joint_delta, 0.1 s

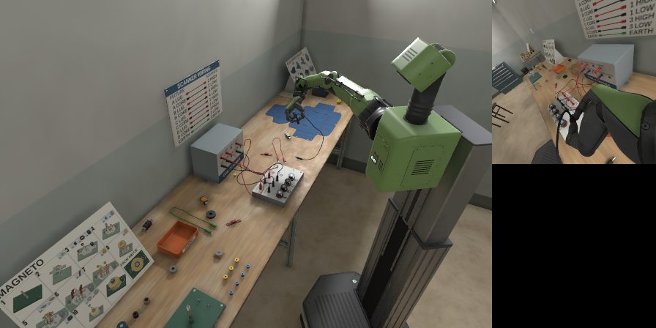R joints -57 91 32 100 125, 222 -597 261, -22 78 -58, 96 7 -28, 1, tips 18 34 107, 19 56 108, 7 45 63, -10 43 55. Torso joints 793. Base. Camera 645 751 1059, -9 -79 -61, -99 12 -1

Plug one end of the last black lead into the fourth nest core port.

R533542544531519499t502519488i504483488m500500500r500499500 B500500500
